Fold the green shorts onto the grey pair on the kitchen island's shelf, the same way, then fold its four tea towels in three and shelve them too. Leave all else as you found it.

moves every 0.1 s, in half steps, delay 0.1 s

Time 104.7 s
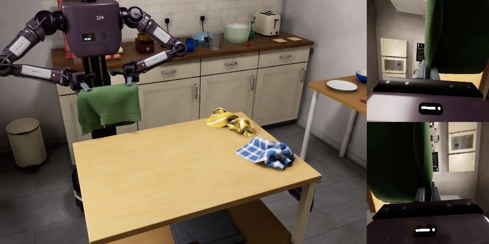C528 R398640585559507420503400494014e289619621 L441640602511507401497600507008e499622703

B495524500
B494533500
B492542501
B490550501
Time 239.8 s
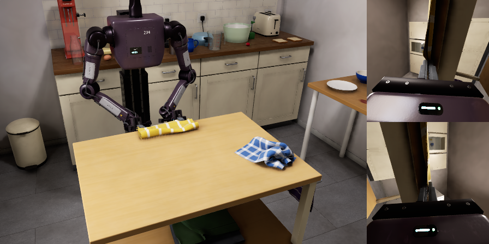C528 R455695600542462418487408536003e372672675 L504695619525462411514592464003e512672731

hold
R497490507504500500500 L498490506503500503500
R494478515508500501500 L494478513507500505500
R490462524512500503500 L493464521513500506500
R490452528515498505500 L491454526517500505500
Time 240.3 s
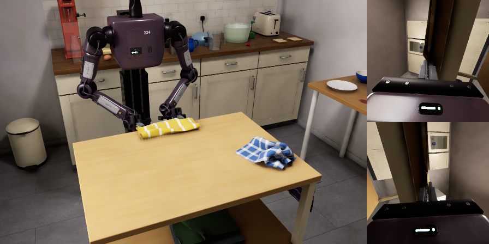C528 R454691602542468415488405530003e365670675 L504691621527468409511595470002e518669736

R490448528521498507500 L490450528521500507500
R488450528525500509500 L488450528524500510500
R487456529528500512500 L487454529528500512500
R487462534528500512500 L487462534529500513500
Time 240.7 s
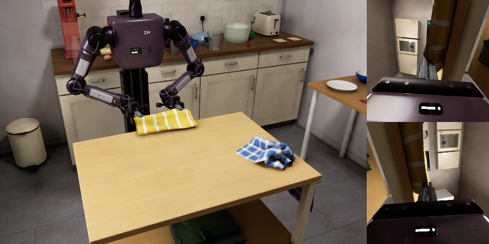C528 R451680608544488411495401512003e351664675 L501680628528488405504599488002e528662745

R486472537530500511500 L487472536530500511500
R486482537528500510500 L487482536528500510500
R489488530523500508500 L489488530522500510500
R491494520517500507500 L490494522515500506500
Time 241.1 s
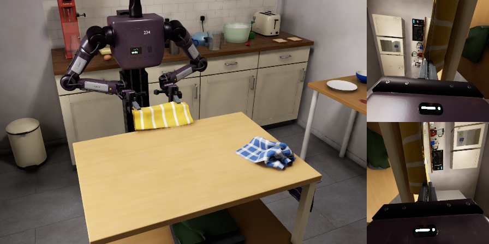C528 R448676616545511411504401489003e345659678 L498676635528512405495599511002e531657751

R495498511509500504500 L495498511509500504500
R498498504
hold
hold
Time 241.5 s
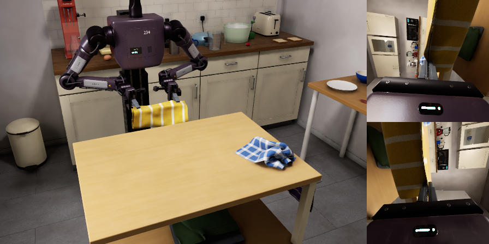C528 R448676617545514412505401487003e344659678 L498676636528515405494599514002e531657752

hold
hold
hold
hold
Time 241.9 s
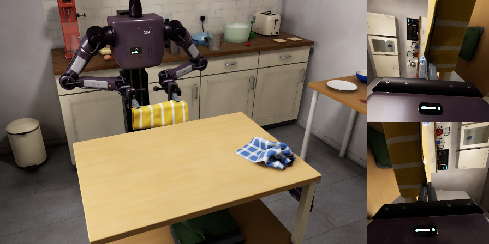C528 R448676617545514412505401487003e344659678 L498676636528514405494599513002e531657752

hold
hold
hold
hold
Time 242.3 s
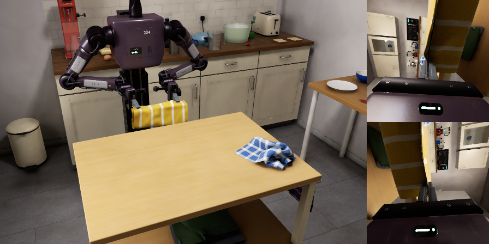C528 R448676617545514412505401487003e344659678 L498676636528514405494599513002e531657752

hold
hold
hold
hold
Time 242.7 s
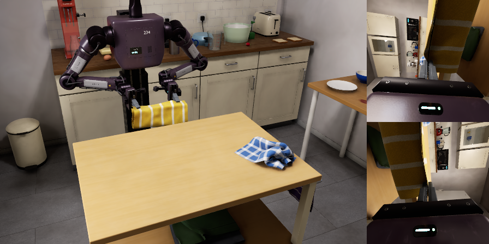C528 R448676617545514412505401487003e344659678 L498676636528514405494599513002e531657752

hold
hold
hold
hold
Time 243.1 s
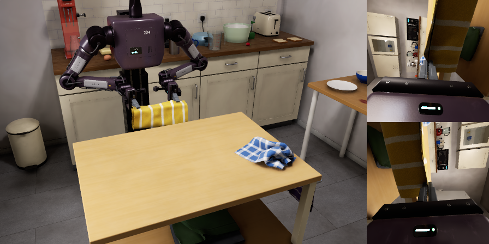C528 R448676617545514412505401487003e344659678 L498676636528514405494599513002e531657752

hold
hold
hold
hold
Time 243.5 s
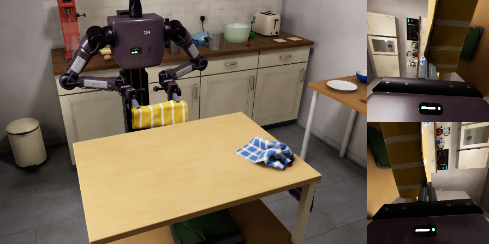C528 R448676617545514412505401487003e344659678 L498676636528514405494599513002e531657752

hold
B500504500
B500516500
B500530500
